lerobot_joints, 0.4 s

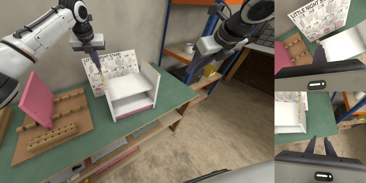R joints 124 74 -99 121 85 -92 47, 458 -363 357, 47 -13 -87, -6 -99 12, 36. L joints 94 1 -65 42 63 -91 30, 682 56 317, 35 -4 -94, -12 -99 0, 0. Torso joints 393. Base. Head -15 43. Camera 146 -21 587, 70 -19 -68, -26 -97 0
{"right_j1.pos": 124.3, "right_j2.pos": 73.7, "right_j3.pos": -98.9, "right_j4.pos": 120.7, "right_j5.pos": 84.8, "right_j6.pos": -92.3, "right_j7.pos": 46.7, "right_grip.pos": 28, "left_j1.pos": 93.5, "left_j2.pos": 1.2, "left_j3.pos": -65.2, "left_j4.pos": 41.6, "left_j5.pos": 62.7, "left_j6.pos": -91.2, "left_j7.pos": 29.5, "left_grip.pos": 0, "t1.pos": 393.0, "forward.pos": 0.0, "left.pos": 0.0, "turn_left.pos": 0.0, "pan.pos": -14.9, "tilt.pos": 43.4}

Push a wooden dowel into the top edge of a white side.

{"right_j1.pos": 124.0, "right_j2.pos": 72.8, "right_j3.pos": -99.0, "right_j4.pos": 119.4, "right_j5.pos": 84.9, "right_j6.pos": -92.1, "right_j7.pos": 46.3, "right_grip.pos": 28, "left_j1.pos": 90.7, "left_j2.pos": 1.5, "left_j3.pos": -69.1, "left_j4.pos": 41.0, "left_j5.pos": 64.8, "left_j6.pos": -87.4, "left_j7.pos": 29.7, "left_grip.pos": 0, "t1.pos": 389.7, "forward.pos": 0.1, "left.pos": -0.1, "turn_left.pos": 0.0, "pan.pos": -14.9, "tilt.pos": 43.4}
